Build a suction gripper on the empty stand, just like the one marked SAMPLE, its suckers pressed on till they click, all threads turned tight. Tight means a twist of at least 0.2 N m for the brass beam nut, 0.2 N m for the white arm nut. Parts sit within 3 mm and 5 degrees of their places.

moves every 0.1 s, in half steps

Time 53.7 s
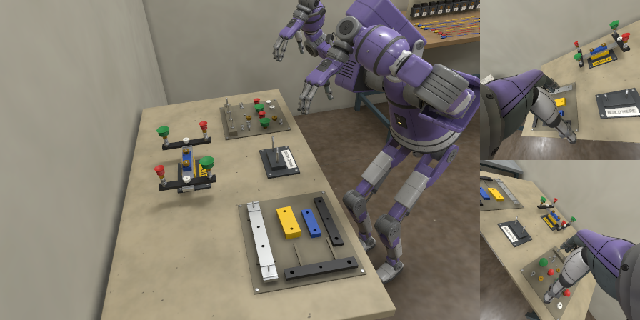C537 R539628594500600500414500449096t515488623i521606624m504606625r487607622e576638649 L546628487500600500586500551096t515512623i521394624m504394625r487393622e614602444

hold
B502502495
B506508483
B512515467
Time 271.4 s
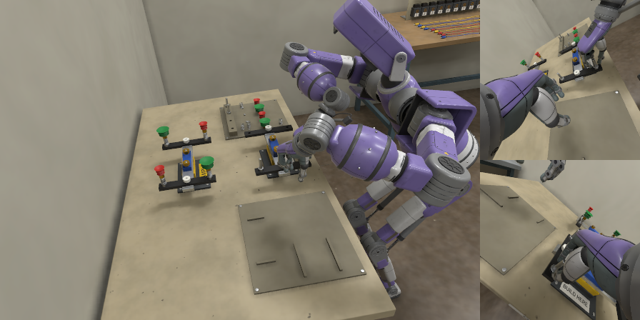C537 R538680487493600498405493469011t514529625i515565625m506544572r490540566e538620566 L523656437500600500550500413042t515482624i524425626m506425625r490460566e597632393

Rm500500502
R500492500
R500472500
R500454500m500500501e511470506
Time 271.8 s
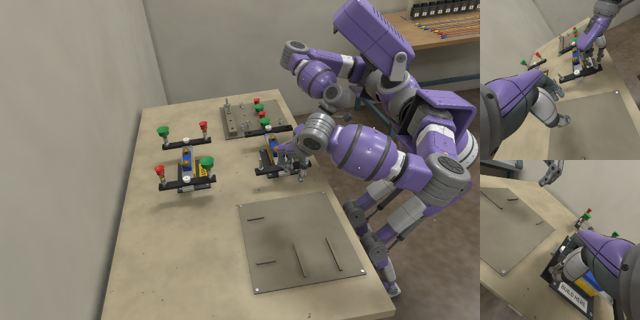C537 R538676487493600498405493469011t515529625i515565625m506544573r490540566e539619566 L523656437500600500550500413042t515482624i524425626m506425625r490460566e597632393

R499446502e515462507
R493450515e513472523
R472468546
R456486572
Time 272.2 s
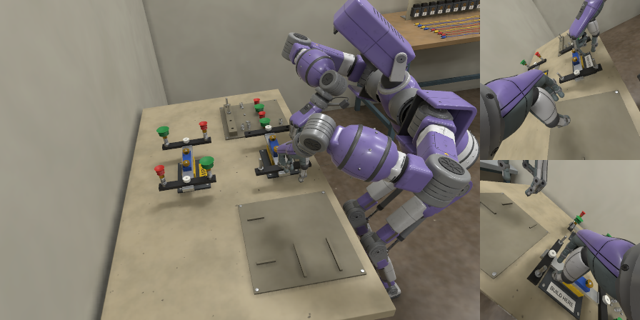C537 R534668493493600498405493469011t515529625i515565625m506544574r490540566e542614573 L523656437500600500550500413042t515482624i524425626m506425625r490460566e597633393

R449500586
R447508592
R447510592e535526598
R444510593502502501500e542522596
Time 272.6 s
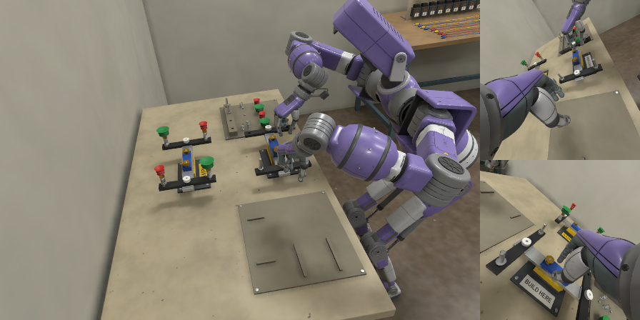C537 R523669513493600498405493469011t515529625i515565625m506544574r490540566e547620596 L523656437500600500550500413042t515482624i524425626m506425625r490460566e597632393

R445508591
R444510593
R444510593
R445508591
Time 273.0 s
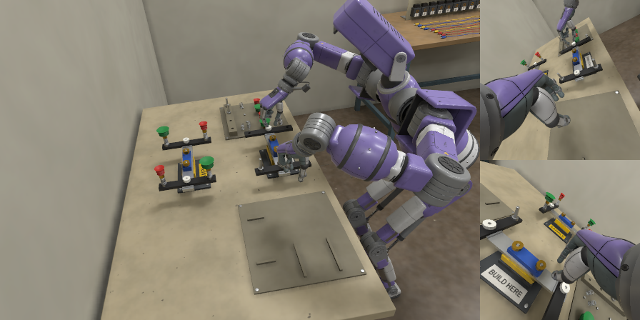C537 R511671534493600498405493470011t515529625i515565625m506544574r490540566e558627613 L523656438500600500550500413042t515482624i524425626m506425625r490460566e597632393

R446508590e548522552
R444510593e548516545
R444510593
R444508593
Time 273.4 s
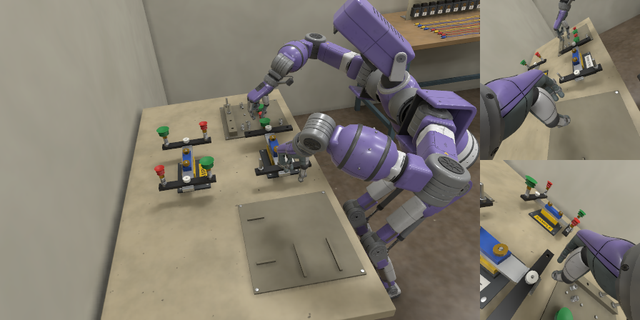C537 R499673554494600498405493470011t515529625i515565625m506544574r490540566e568632623 L523656438500600500550500413042t515482624i524425626m506425625r490460566e597632393

R446508590
R444510593
R445508591
R444508593
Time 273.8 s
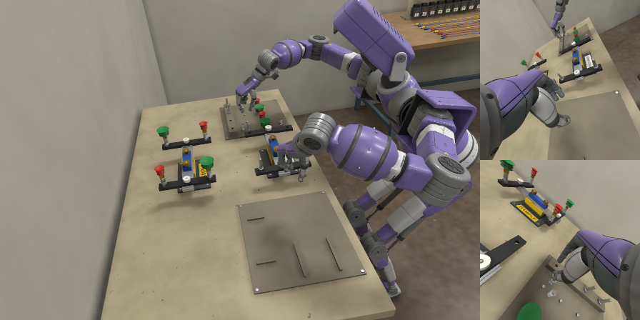C537 R487675574494600498405494470011t515529625i515565625m506544574r490540566e573635627 L523656437500600500550500413042t515482624i524425626m506425625r490460566e597632393

R447508592e506502502
R444510593e500502500
R445508591e490500492
R444510593
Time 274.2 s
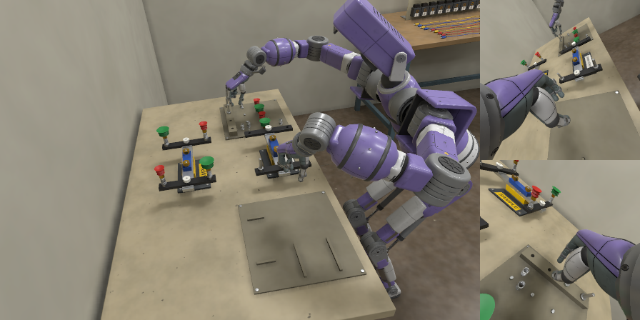C537 R475677594494600498405493470011t515529625i515565625m506544574r490540566e572636627 L523656437500600500550500413042t515482624i524425626m506425625r490460566e597632393

R446508590
R453512579
R467518556
R481520532
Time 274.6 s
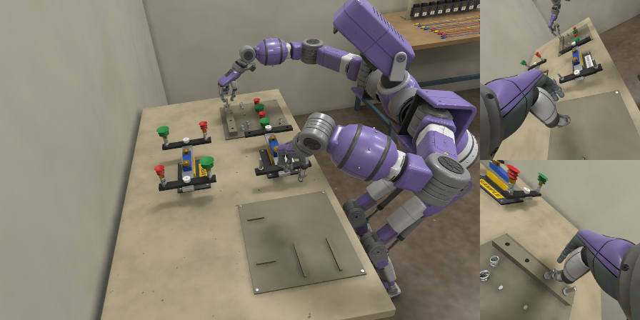C537 R467680609494600498405493470011t515529625i515565625m506544574r490540566e566637623 L523656438500600499550500413042t515482624i524425626m506425625r490460566e597632393

R491512514501500503500
hold
hold
R499516496500500500500
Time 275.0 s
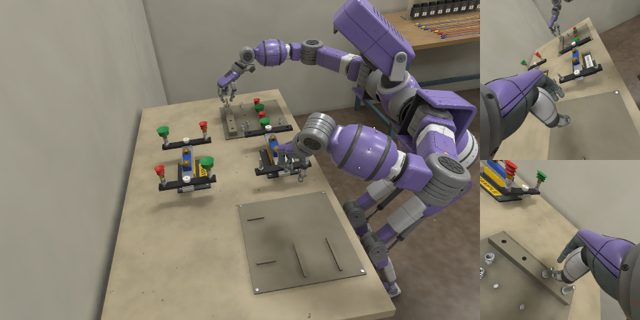C537 R466681610493600498405493470011t515529625i515565625m506544574r490540566e566638622 L523656437500600500550500413042t515482624i524425626m506425625r490460566e597632393

R500534494498500499500
R499542496
R500540500
R500534500
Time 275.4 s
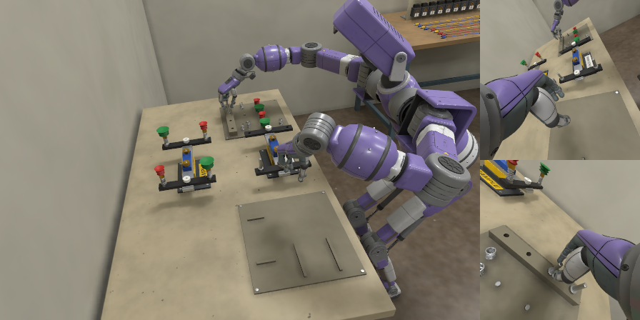C537 R466690609493600498405493470011t515529625i515565625m506544574r490540566e565641622 L523656437500600500550500413042t515482624i524425626m506425625r490460566e597632393

R500526500
R500514500
hold
hold
Rt501504500i500497500
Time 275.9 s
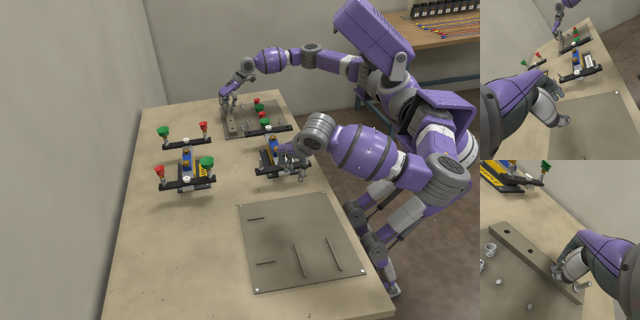C537 R466693609493600498405493470011t515529625i515565625m506544574r490540566e565642622 L523656437500600500550500413042t515482624i524425626m506425625r490460566e597632393

Rt500506500i500495500
Rt500506500
Rt500506500i500495500
Rt500505500i500495500
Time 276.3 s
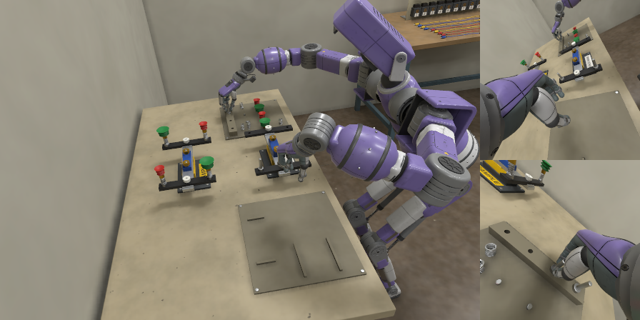C537 R466693609493600498405493470001t515535625i516559626m506544574r490540566e565642622 L523656437500600500550500413042t515482624i524425626m506425625r490460566e597632393

Rt500506500i500495500
Rt500502499i500498499
Rt501506498i501495498m500499499r500500499
Rt501508497i501492497m500500497r500500497
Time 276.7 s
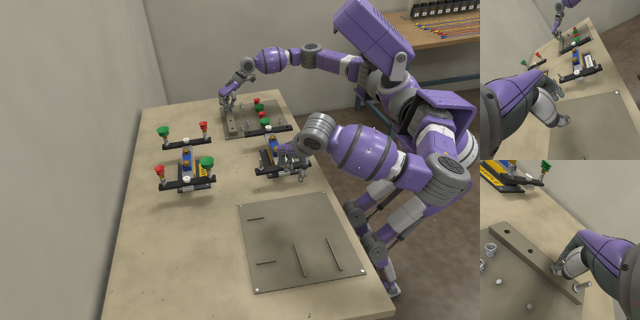C537 R466693609493600498405493470000t515537625i516558625m506544573r490540565e565642622 L523656437500600500550500413042t515482624i524425626m506425625r490460566e597632393

hold
Rm500500497r500500497
Rm500500497r500500497
Rm500500497
R500496500m500500497r500500497
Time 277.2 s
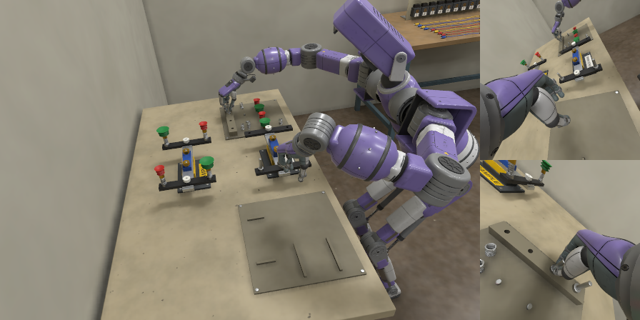C537 R466693609493600498405493470000t515537625i516557625m507544569r490540561e565642622 L523656437500600500550500413042t515482624i524425626m506425625r490460566e597632393

R500478500
R502458494m500500497r500501498e499478502
R511450472
R522452444
